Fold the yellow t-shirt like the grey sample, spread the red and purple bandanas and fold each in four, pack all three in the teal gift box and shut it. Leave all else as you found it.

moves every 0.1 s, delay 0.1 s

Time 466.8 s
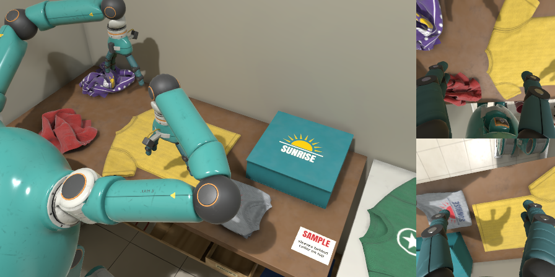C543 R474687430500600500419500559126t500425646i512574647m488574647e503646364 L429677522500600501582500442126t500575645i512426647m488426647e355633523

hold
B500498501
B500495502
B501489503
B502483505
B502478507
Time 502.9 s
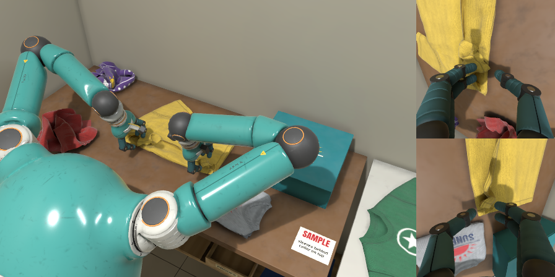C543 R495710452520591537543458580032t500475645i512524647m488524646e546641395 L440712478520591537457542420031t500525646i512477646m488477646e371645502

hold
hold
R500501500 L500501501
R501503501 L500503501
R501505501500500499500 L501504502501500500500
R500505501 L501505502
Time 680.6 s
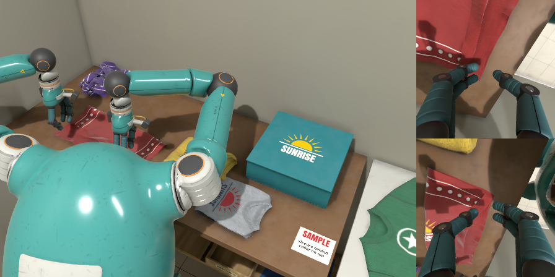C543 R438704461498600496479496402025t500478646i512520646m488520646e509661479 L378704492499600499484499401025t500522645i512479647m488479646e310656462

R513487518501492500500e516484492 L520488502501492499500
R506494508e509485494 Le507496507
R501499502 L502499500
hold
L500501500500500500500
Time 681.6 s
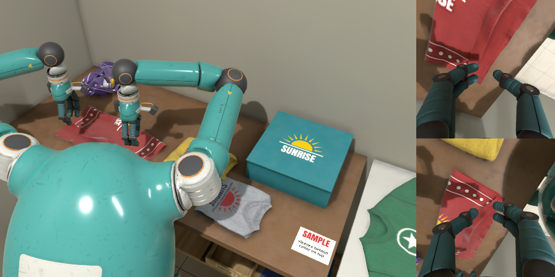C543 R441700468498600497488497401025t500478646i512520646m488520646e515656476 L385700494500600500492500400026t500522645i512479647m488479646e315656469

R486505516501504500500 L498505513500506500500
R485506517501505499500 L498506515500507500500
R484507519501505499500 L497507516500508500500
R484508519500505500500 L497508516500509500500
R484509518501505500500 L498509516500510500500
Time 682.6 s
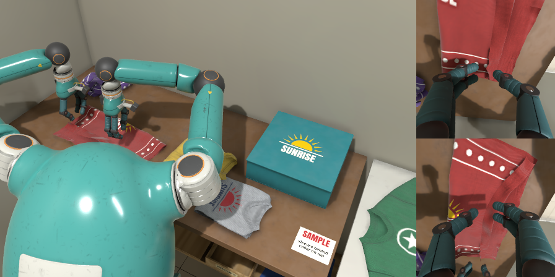C543 R426709486500600499469499405025t500478646i512520646m488520646e499660480 L382709509500600500461500408026t500522645i512479647m488479646e317662473

R495512506501505500500 L500512505500507500500
R496512505 L500512503500505500500
R497512504500501500500e496504501 L500511503
R497511503e498502500 L500511502e500500499
R498510502 L500510501
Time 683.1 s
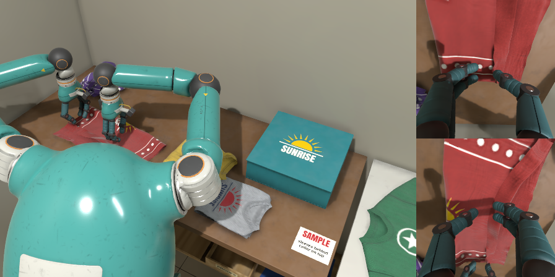C543 R423716489500600500463500407025t500478646i512520646m488520646e496663481 L382716511500600500452500412026t500522645i512479647m488479646e318665474

R499509501 L500508501
R500510500 L500509500
R500507500 L500506500
R500503500 L500503500
hold
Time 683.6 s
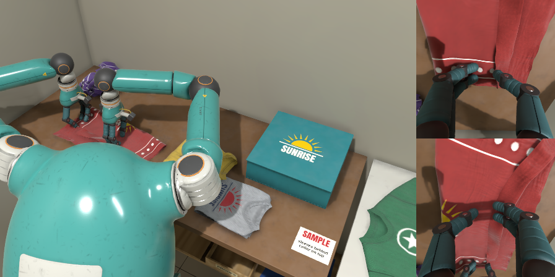C543 R423720490500600500463500407025t500478646i512520646m488520646e496666481 L382720512500600500452500412026t500522645i512479647m488479646e317665474

hold
R500500500
R500501500 L500501500
R500502500 L500502500
R500502500 L500502500
R500502500 L500502500
R500502500 L500502500
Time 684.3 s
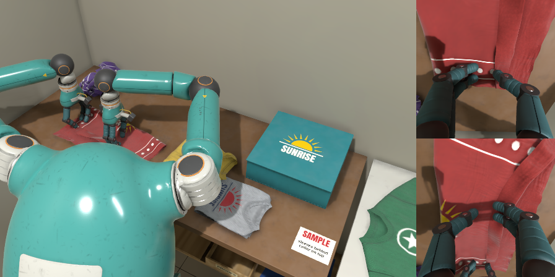C543 R422721490500600500463500407025t500478646i512520646m488520646e496666481 L382720512500600500452500412026t500522645i512479647m488479646e317665474

R500502500 L500502500
R500502500 L500503500
R500503500 L500503500
hold
R500502500 Lt500500501
Li500501500
Rm500501501 Lt500496499i500504499m500503499
Lt500492497i500507498m500506498
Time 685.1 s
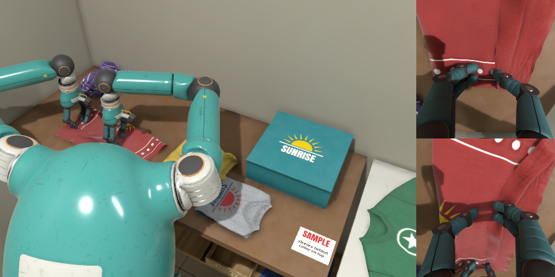C543 R422721490500600500463500407025t500478646i512520646m488520646e496667481 L382721512500600501452500412025t500522645i512480646m488479646e317666474

Ri500501501 Lt500493498m500506499
Lt500497500i500502500m500503500
Lt500501501m500500501
Rt500501500
Rt500499500i500503501m500503501
R500502500498500501500t500490499i500512500m500513500 L499501499501500499500t500506502i500494502m500495502
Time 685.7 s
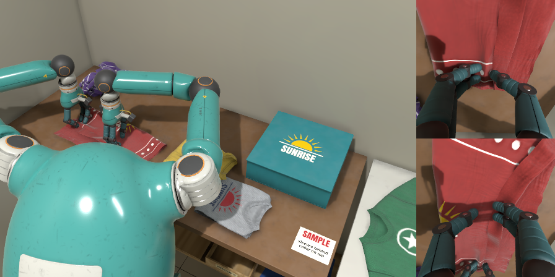C543 R422721490500600500463500407025t500478646i512520647m488520646e496667481 L382721512500600501452500412014t500516644i512485645m488484646e317666474

R500503500496500502500t500479499i500524500m500524500 Lt500520503i500480503m500481503
R500502499t500468498i500534498m500535498 L499502498501500499500t500532502i500468501m500469501
R499502498t500463497i500536496m500536496 L498503498t500532501i500469500m500469500
R499502498t500469496i500516499m500515499 L497503497t500529499i500474498m500473498
R499502498t500480497i500501501m500500501 L497504496t500523497i500489498m500487498
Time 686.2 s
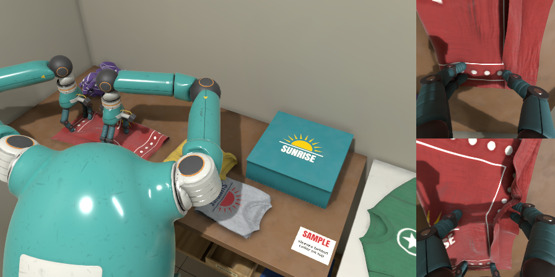C543 R422722489498600497463496407097t500443643i512557645m488557645e497668481 L382721511501600502452502412071t500543646i512454648m488455648e316665473

R499501497t500491499i500493502m500493502 L498503496t500516497i500497499m500497499
R498501497t500509503 L498502497t500511498i500502500
R498501497t500517504 L498501497t500507499
R499502497t500522504i500495501m500495501 L498501497t500502500
R499503496t500524502i500491500m500491500 L498501497t500499501
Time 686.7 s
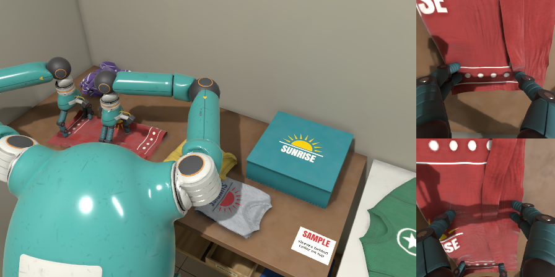C543 R421722487498600497463497407096t500439644i512552647m488552647e496668481 L381721509501600502452502412096t500562643i512448646m488449646e315665471

R499503496499500500500t500521501i500491500m500490500 L498502497t500498501
R499503496t500497500i500503499m500503499 L498502498t500490502i500504500m500505500
R498503496t500494500i500505500m500505500 L498502497t500484502i500508501m500509501
R498502496t500492500i500506500m500507500 L498502497t500481501i500511500m500512500
R499502497t500495500i500503500m500503500 L498502498
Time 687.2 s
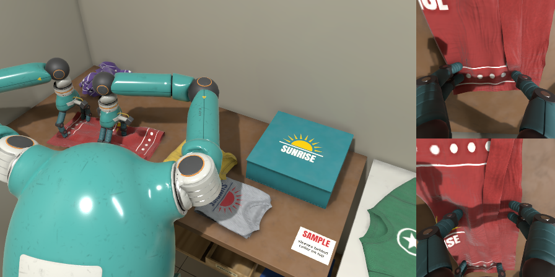C543 R421721485499600498463498407084t500449645i512549647m488549647e495667481 L380721507501600501452502412083t500553645i512453647m488454647e314664470

R499502498499500500500 L499503499t500491500i500504500m500504500
R499502497 L499503499i500502500m500502500
R499502497 L498502498
R499502497 L498502498500500500500t500496500i500503500m500503500
R499502497t500502500 L498502498
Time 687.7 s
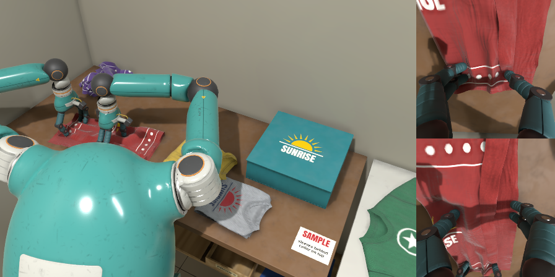C543 R420721484499600498463498407090t500444645i512551647m488551647e495667481 L379721506501600501452502412065t500542645i512459647m488461646e313664469

R499502497 L498502497i500503500
R499502497t500504501 Lm500502500
R499502497499500500500t500504501 L499502498m500502500
R499502498t500505501 Li500502500m500502500
Rt500506501 L499502499t500500501i500502500
